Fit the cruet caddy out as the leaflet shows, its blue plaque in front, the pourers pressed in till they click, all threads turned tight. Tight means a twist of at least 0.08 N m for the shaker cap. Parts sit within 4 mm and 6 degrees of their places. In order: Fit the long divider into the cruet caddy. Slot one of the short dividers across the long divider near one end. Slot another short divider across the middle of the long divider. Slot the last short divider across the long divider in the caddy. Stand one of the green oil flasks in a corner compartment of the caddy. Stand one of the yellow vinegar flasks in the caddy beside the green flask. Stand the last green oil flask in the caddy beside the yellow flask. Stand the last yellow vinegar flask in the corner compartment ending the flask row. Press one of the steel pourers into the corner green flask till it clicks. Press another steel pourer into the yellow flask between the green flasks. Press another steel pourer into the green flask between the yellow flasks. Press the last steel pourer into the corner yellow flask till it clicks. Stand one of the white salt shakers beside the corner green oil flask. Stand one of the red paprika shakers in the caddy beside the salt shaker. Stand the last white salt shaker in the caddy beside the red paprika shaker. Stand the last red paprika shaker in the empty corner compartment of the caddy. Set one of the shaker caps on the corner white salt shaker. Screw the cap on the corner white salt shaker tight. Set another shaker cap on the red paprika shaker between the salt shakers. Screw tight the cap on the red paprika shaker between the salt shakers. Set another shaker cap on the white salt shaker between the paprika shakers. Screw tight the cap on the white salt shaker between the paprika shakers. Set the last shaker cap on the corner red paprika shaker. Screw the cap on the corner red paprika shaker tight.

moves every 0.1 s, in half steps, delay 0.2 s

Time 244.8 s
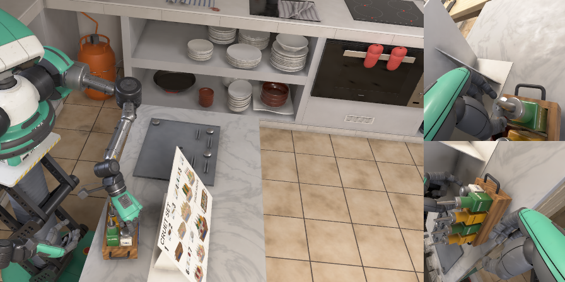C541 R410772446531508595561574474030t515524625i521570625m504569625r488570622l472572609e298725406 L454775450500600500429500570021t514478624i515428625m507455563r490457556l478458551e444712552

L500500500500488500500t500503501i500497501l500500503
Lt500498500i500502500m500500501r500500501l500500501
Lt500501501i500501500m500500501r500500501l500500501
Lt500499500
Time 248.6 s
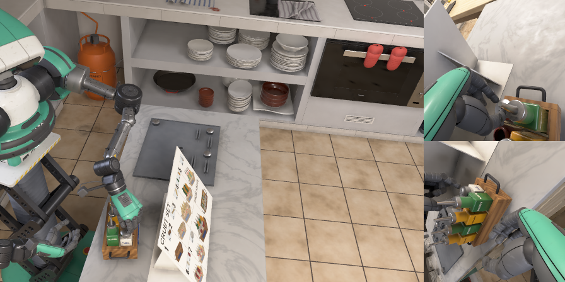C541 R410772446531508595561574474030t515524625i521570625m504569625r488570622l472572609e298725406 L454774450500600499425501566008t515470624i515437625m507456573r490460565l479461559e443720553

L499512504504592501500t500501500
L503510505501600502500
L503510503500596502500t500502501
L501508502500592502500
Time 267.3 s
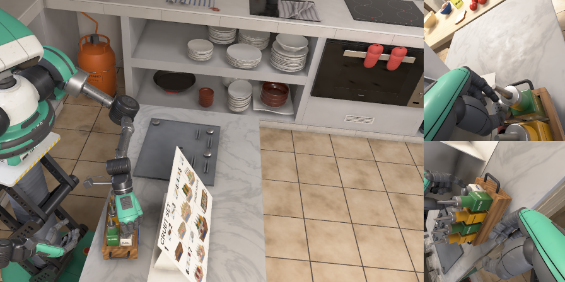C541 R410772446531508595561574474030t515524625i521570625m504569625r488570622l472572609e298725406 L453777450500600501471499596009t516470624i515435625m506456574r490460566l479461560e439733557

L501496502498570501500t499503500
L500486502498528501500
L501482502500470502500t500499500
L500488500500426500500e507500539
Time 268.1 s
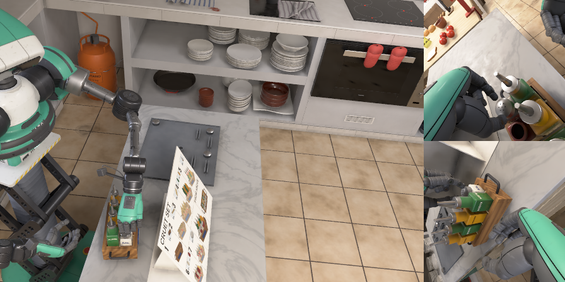C541 R410772446531508595561574474030t515524625i521570625m504569625r488570622l472572609e298725406 L454775450500600501496499600015t515474625i515432625m506456575r490460566l478461560e440729556

L502504499500400498500t500498500i500501500
L499514498500442498500t500494499i500506499m500500499r500500499
L498522500500502498500t500502500i500499500m500500501r501500500
L500516502502562499500
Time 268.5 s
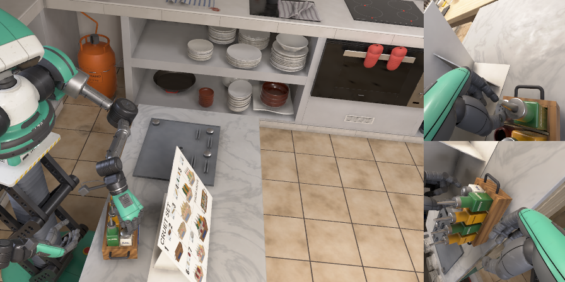C541 R410772446531508595561574474030t515524625i521570625m504569625r488570622l472572609e298725406 L454775450499600500429500570008t515470624i515436625m507456574r490460566l479461559e436737553

L501512504502602500500r500500501l500500501
L503510503501614502500t500502501e522470528
L502508500500614502500t499500500m500500499e525450508
L503508503500608502500t500495499i501505499m500500498r500500498l500500498e516456483
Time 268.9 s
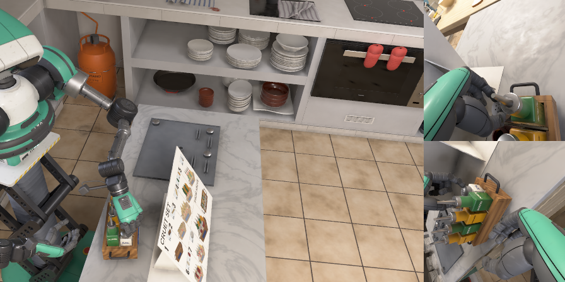C541 R410772446531508595562574474030t515524625i521570625m504569625r488570622l472572609e298725406 L453777450500600501451499587010t516471624i515435625m507456575r490460566l479461559e437737555

L503506503498602501500e501476461
L502498500498572501500t500498500i500502500m500500499r500500499l500500499
L502486500t500501500i500499500m500500502r500500502l500500502
L502486500500476502500t500502500m500500502r500500502l500500502
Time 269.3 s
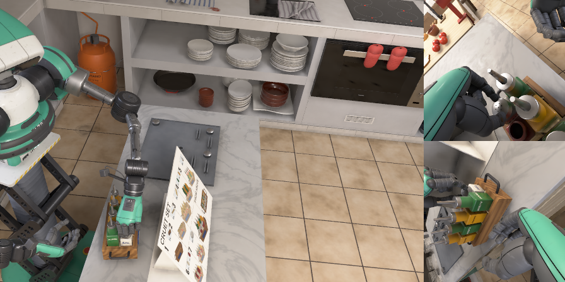C541 R410772446531508595561574474030t515524625i521570625m504569625r488570622l472572609e298725406 L454777450501600501522499598009t516470624i516435625m507456573r490460565l479461558e440729553

L500490500500430500500e509504541
L498498501500400500500t499502500i499499500e496534540
L498498500500390500500t499502500e483552519
L500498498500384500500t499500500i499499500m500500499
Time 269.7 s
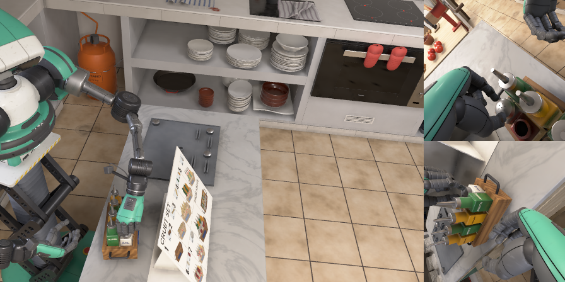C541 R410772445531508595561574474030t515524625i521570625m504569625r488570622l472572609e298725406 L454775450500600501515499599011t516472624i516434625m507456575r490460566l478461560e440728554

L500496498500380498500t500494499i501504499m500500498r500500499l501500499
L500502498499398498500t499500500i500499500m499500500
L500514498499442498500t500495499i501505499m500500499
L500522500502500499500t501490498i501510498m500500497r500500497l500500497
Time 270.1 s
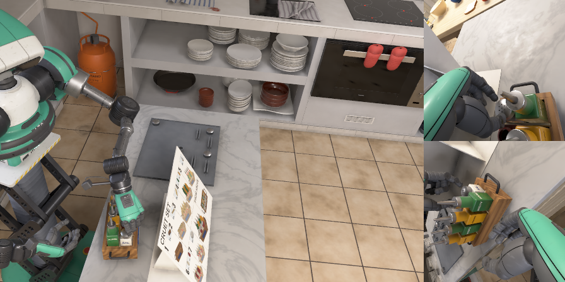C541 R410772446531508595561574474030t515524625i521570625m504569625r488570622l472572609e298725406 L454775450499600501442499581011t515472624i515435625m507456574r490460566l478461560e437736555

L500516502502562499500t502486496i502513496
L501512504502600500500t501493498i500505498m500500497r500500497l501500497
L501514502501616502500t500504501i499494502m500500502r500500502l500500502e520470529
L501514502501614502500t499506502i498493502r500500502l500500502e523448508
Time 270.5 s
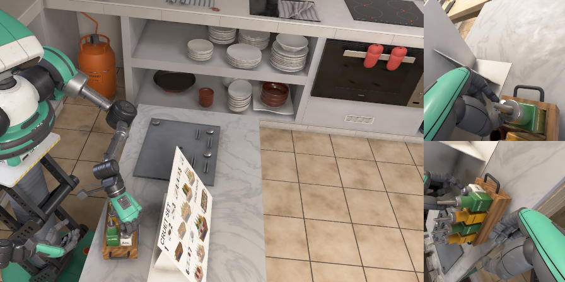C541 R409772446531508595562574474030t515524625i521570625m504569625r488570622l472572609e298725406 L453776450500600500435500576005t515468623i516440624m507456571r490460563l479461557e436737554

L503512503500608502500t499507502i499493503l500500503e516452483
L504508501500600502500i499496501m500500502r500500502e499478461
L502506500498572501500e491500461
L498506501498536501500i500499500
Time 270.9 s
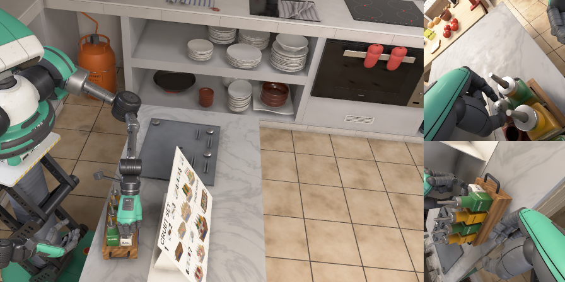C541 R410772446531508595561574474030t515524625i521569625m504569625r488570622l472572609e298725406 L454777450500600501506499600012t516473625i515434626m507456573r490460565l479461559e440729555

L500504502t499499500
Li500502500
Lt499498500
Li501503500
